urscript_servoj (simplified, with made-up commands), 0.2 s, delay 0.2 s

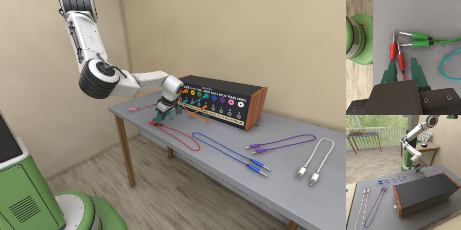R joints 118 56 -122 118 71 -81 -89, 535 -196 879, -6 42 -90, 99 14 0, 30. Torso joints 600. Base. Camera 4 -770 1289, 67 60 -45, 66 -75 -3
servoj([2.0577, 0.9824, -2.1265, 2.0535, 1.2412, -1.4191, -1.5507])
rq_move(173)
set_torso([0.600])
set_base([0.000, 0.000, 0.0000])

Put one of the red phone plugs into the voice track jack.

servoj([2.0486, 0.9588, -2.1505, 1.9958, 1.2153, -1.3863, -1.5795])
